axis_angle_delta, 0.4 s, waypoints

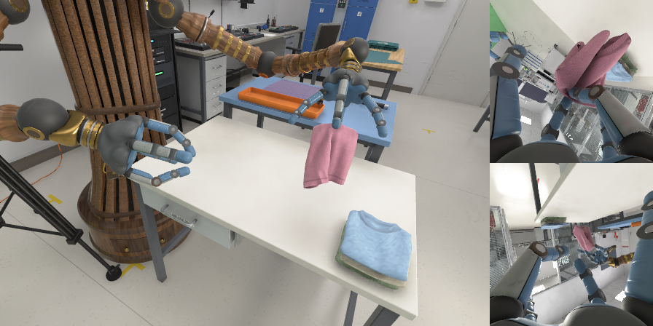R 707 181 897, 24 90 -36, -51 44 74, 21, tips 0 -20 178, 146 0 157, 0 21 179, -146 0 157. L 725 579 949, 62 -58 -52, -29 45 -84, 0, tips 0 7 176, 115 0 177, -5 -13 179, -115 0 177. Base. Camera 1195 116 1231, -75 33 -57, 36 93 6

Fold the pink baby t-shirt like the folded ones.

right position: 0.0 0.0 0.0; gripper: 2.2; index: 0.0 0.0 0.0; middle: 0.0 0.0 0.0; ring: -0.1 0.0 -0.1
left position: -2.8 1.2 0.0; rotation: 0.72 0.69 0.01 11.3; gripper: 0.0; thumb: 0.0 -2.1 -1.5; index: 0.0 0.0 0.0; middle: 0.4 3.6 -2.8; ring: -0.1 0.0 0.0
base: 0.0 0.0 0.0
